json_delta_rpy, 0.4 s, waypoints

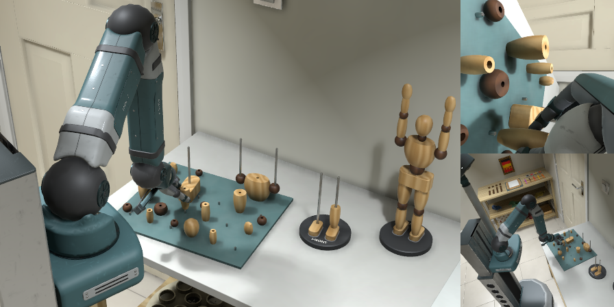R 462 271 68, 62 -15 -77, 24 97 0, 10, tips 15 29 124, 15 64 126, 6 44 68. Camera -395 -1052 1194, 51 67 -54, 80 -60 0

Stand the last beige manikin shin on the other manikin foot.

{"arm": {"position": {"x": 41.7, "y": -45.5, "z": 57.8}, "rotation": {"roll": 0.1, "pitch": 0.1, "yaw": -7.2}, "grip": 0.00, "thumb": {"thumb_x": 0.2, "thumb_y": 9.4, "thumb_z": -2.0}, "index": {"index_x": 1.3, "index_y": -8.1, "index_z": -2.4}, "middle": {"middle_x": 0.0, "middle_y": 0.0, "middle_z": -4.4}}}
